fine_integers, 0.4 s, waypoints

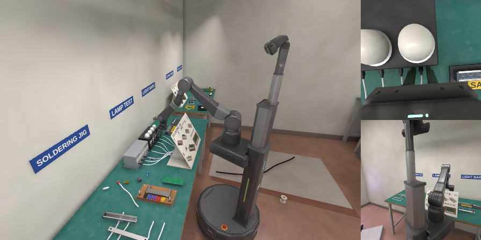R 665 206 830, 25 14 -96, 50 -87 0, 26. Base. Camera -454 1100 1666, 62 -65 -43, -73 -69 -1
66460,20591,82982,-29381,-7871,-4257,2562,0,0,0

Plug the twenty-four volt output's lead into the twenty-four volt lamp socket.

65327,20440,87958,-29379,-7867,-4250,3963,6,4,0
